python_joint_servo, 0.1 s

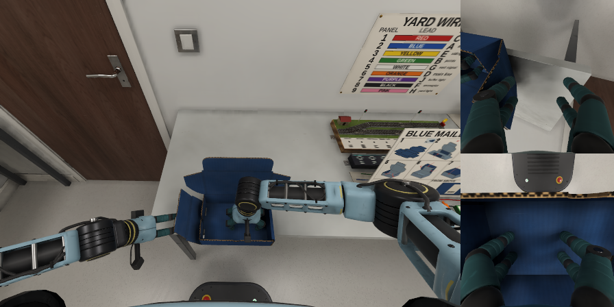R joints 52 24 -96 96 52 -74 -10, 347 -43 817, 0 0 -100, 0 100 0, 67, tips 19 -42 131, 19 42 131, -19 41 131, -19 -41 131. L joints -7 77 -48 132 19 -35 -12, 320 208 876, 42 -33 -84, 1 93 -36, 74, tips 19 48 134, 19 -42 135, -19 -41 135, -19 42 135. Torso joints 813. Base. Head 1 53. Camera 124 3 1505, 60 1 -80, 2 -100 0
right.servo_j([0.908, 0.422, -1.684, 1.680, 0.902, -1.293, -0.180])
right.gripper.move(0.067)
right.move_thumb(0.019, -0.042, 0.131)
right.move_index(0.019, 0.042, 0.131)
right.move_middle(-0.019, 0.041, 0.131)
right.move_ring(-0.019, -0.041, 0.131)
left.servo_j([-0.114, 1.342, -0.840, 2.300, 0.323, -0.607, -0.212])
left.gripper.move(0.074)
left.move_thumb(0.019, 0.048, 0.134)
left.move_index(0.019, -0.042, 0.135)
left.move_middle(-0.019, -0.041, 0.135)
left.move_ring(-0.019, 0.042, 0.135)
torso.move(0.813)
base.move(0.000, 0.000, 0.000)
head.move(0.015, 0.930)

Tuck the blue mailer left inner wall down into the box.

right.servo_j([0.898, 0.421, -1.690, 1.665, 0.893, -1.274, -0.185])
right.gripper.move(0.068)
right.move_thumb(0.019, -0.041, 0.131)
right.move_middle(-0.019, 0.042, 0.131)
right.move_ring(-0.019, -0.042, 0.131)
left.servo_j([0.055, 1.318, -0.883, 2.258, 0.735, -0.633, -0.485])
left.gripper.move(0.100)
left.move_thumb(0.019, 0.059, 0.131)
left.move_index(0.019, -0.061, 0.130)
left.move_middle(-0.019, -0.059, 0.131)
left.move_ring(-0.019, 0.059, 0.131)
